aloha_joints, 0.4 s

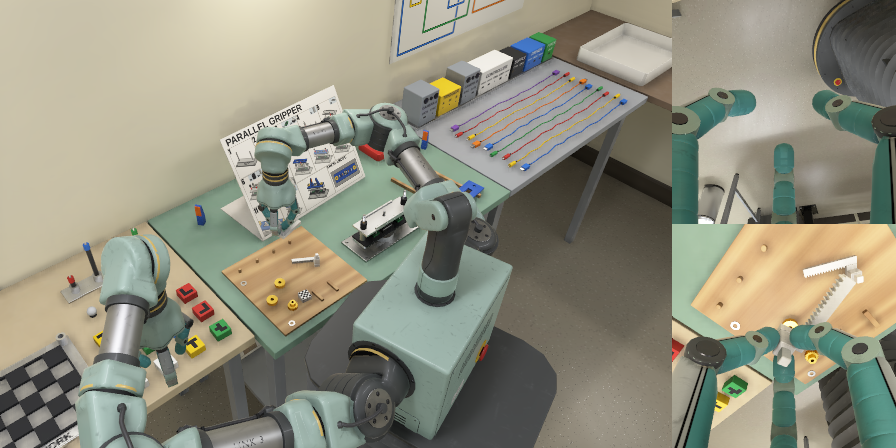R joints 103 36 -92 100 -116 113 29, 498 -166 159, 0 0 -100, -100 3 0, 11, tips 0 -12 146, 13 7 146, -12 7 146. L joints 140 62 -108 116 -105 131 -83, 353 323 298, 0 0 -100, 0 -100 0, 50, tips 0 33 147, 29 -16 147, -29 -17 146. Torso joints 282. Base. Camera -174 647 1130, 39 -63 -67, -84 -55 3
[2.444, 1.074, -1.879, 2.026, -1.832, 2.285, -1.442, 0.35, 0.000, 0.033, 0.147, 0.029, -0.016, 0.147, -0.029, -0.017, 0.146, 1.797, 0.626, -1.613, 1.749, -2.030, 1.979, 0.507, 0.08, 0.000, -0.012, 0.146, 0.013, 0.007, 0.146, -0.012, 0.007, 0.146, 0.282, 0.000, 0.000, 0.000]

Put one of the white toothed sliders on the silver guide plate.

[2.444, 1.073, -1.879, 2.024, -1.832, 2.284, -1.443, 0.36, 0.000, 0.033, 0.147, 0.029, -0.016, 0.147, -0.029, -0.017, 0.146, 1.940, 1.012, -1.645, 2.012, -2.007, 2.104, 0.435, 0.00, 0.000, -0.003, 0.141, 0.000, 0.001, 0.139, 0.001, 0.001, 0.139, 0.282, 0.000, 0.000, 0.000]
